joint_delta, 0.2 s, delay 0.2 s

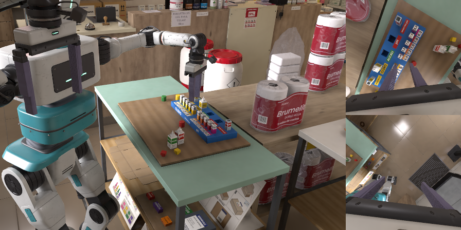R joints -20 142 43 74 -44 111 -158, 410 -332 457, 0 0 -100, 0 -100 0, 128. L joints 91 84 -82 102 -89 98 16, 391 478 152, 1 0 -100, -2 -100 0, 44. Torso joints 339. Base. Camera 986 -835 788, -42 79 -45, 87 49 3

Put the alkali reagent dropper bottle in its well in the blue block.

R500499499501500499500500 L519400477600523488994500 B500500500
